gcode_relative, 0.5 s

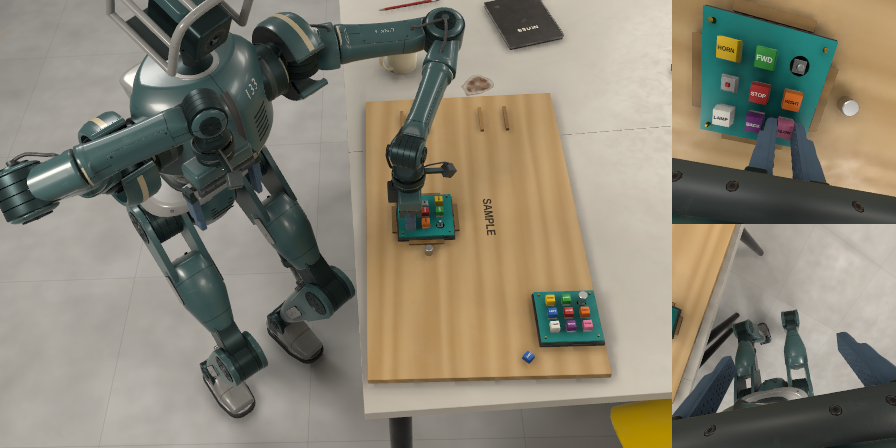R 320 -145 373, 0 0 -100, 0 -100 0, 110. L 368 239 50, 0 1 -100, 74 -67 -1, 17. Base. Camera 1238 -591 1450, -53 38 -76, 66 75 -8

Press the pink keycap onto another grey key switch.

T2 G91 G1 X0.2 Y-0.6 Z14.3 A0.1 B0.2 C0.0 S31.5
